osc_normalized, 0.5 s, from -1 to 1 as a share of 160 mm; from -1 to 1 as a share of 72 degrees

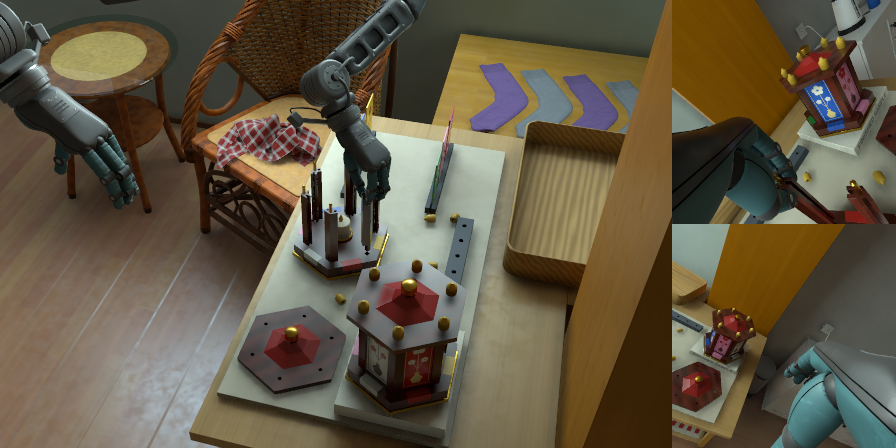R 501 -345 487, 1 -1 -100, 87 50 0, 96, tips 15 -12 123, 21 106 124, 4 106 125, -13 107 122. L 472 140 196, 11 3 -99, -98 -17 -11, 6, tips 14 -36 124, 24 -56 126, 7 -57 125, -10 -43 56. Base. Camera 1364 -538 1165, -60 41 -68, 57 82 -1

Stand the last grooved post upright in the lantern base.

[0.000, 0.000, 0.000, 0.000, 0.000, 0.000, -1.00, 0.000, 0.000, 0.000, 0.000, 0.000, 0.000, 0.000, 0.000, 0.000, 0.000, 0.000, 0.000, 0.003, 0.001, -0.022, -0.002, 0.009, 0.055, 1.00, 0.000, 0.000, 0.000, 0.000, 0.000, 0.000, 0.000, 0.000, 0.000, 0.000, 0.000, 0.000, 0.000, 0.000, 0.000]
